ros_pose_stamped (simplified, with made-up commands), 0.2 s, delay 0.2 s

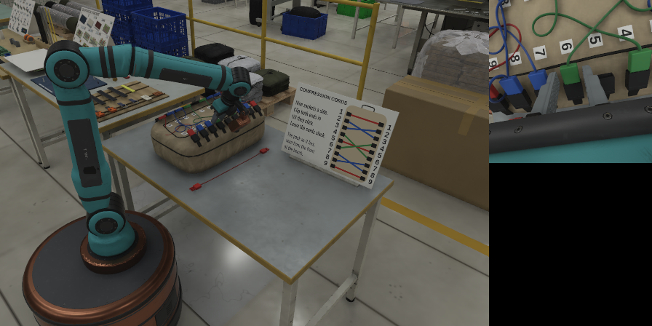R 555 56 181, -21 48 -85, 92 39 -1, 34. Camera 107 -1216 884, 34 76 -56, 91 -40 0
pose: {position: {x: 0.5551, y: 0.0565, z: 0.1808}, orientation: {x: -0.530, y: -0.803, z: -0.148, w: 0.229}}
gripper: {position: 0.0339}

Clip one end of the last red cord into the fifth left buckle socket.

pose: {position: {x: 0.5297, y: 0.0139, z: 0.2314}, orientation: {x: -0.408, y: -0.886, z: -0.168, w: 0.146}}
